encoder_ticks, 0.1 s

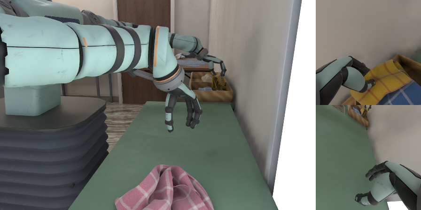R joints 64 68 -58 122 85 -67 43, 460 -145 89, -4 -4 -100, 70 71 -6, 46, tips 13 10 104, 18 69 105, 3 69 105. L joints 44 83 -44 82 94 -34 20, 597 477 93, 22 -10 -97, -98 1 -22, 3, tips 12 -34 103, 18 -50 105, 3 -51 104. Torso joints 224. Base. Camera 489 -668 297, -15 95 -29, 99 15 -1
2771,2818,1388,3433,3021,1283,2541,46,13,10,104,18,69,105,3,69,105,2550,2994,1544,2977,3119,1666,2274,3,12,-34,103,18,-50,105,3,-51,104,224,0,0,2048

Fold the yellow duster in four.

2771,2818,1388,3432,3021,1283,2541,46,13,11,104,18,68,105,3,69,105,2604,3011,1524,3002,3130,1549,2348,0,14,-40,101,17,-44,103,3,-49,104,224,0,0,2048
